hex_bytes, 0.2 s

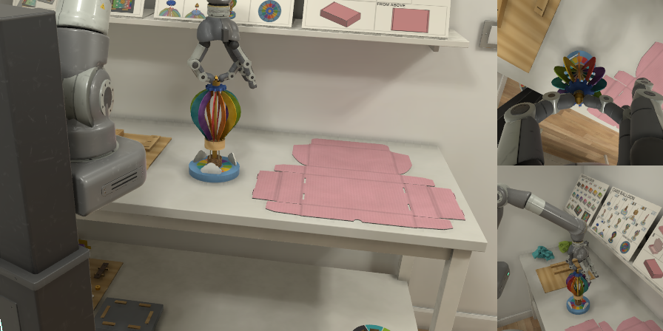R -70 388 1430, 0 100 1, 93 0 37, 13, tips 0 -21 158, 30 104 173, 0 15 160, -30 95 176. Base. Camera 666, 2 41 91, 100 -5 0

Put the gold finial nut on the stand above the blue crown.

7F58058017F8803D17FF7800800800800800800800800800800800800800800800
